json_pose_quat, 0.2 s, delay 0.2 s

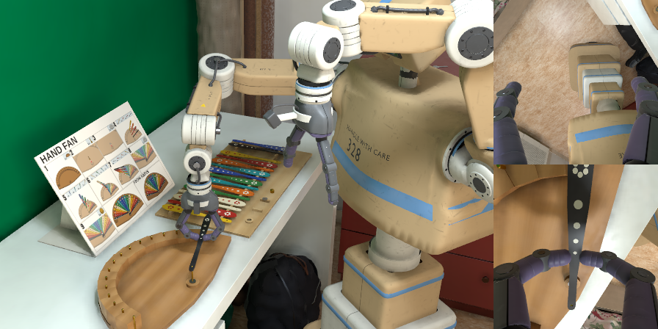R 419 -247 797, 0 0 -100, -83 56 0, 8, tips 0 -13 130, 0 11 131. L 373 168 1168, 0 0 -100, 0 -100 0, 126, tips 0 75 146, 0 -74 147. Base. Camera 887 960 1678, -39 -80 -46, -90 44 0
{"right": {"position": [0.419, -0.247, 0.797], "rotation": [0.002, -0.471, 0.882, -0.001], "gripper": 0.008, "thumb": [0.000, -0.013, 0.130], "index": [0.000, 0.011, 0.131]}, "left": {"position": [0.373, 0.168, 1.168], "rotation": [0.000, -1.000, 0.000, 0.001], "gripper": 0.126, "thumb": [0.000, 0.075, 0.146], "index": [0.000, -0.074, 0.147]}, "base": [0.000, 0.000, 0.000]}

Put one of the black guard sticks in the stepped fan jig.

{"right": {"position": [0.419, -0.248, 0.786], "rotation": [0.001, -0.471, 0.882, 0.000], "gripper": 0.000, "thumb": [0.000, -0.007, 0.127], "index": [0.000, 0.002, 0.125]}, "left": {"rotation": [0.000, -1.000, 0.000, 0.000]}}
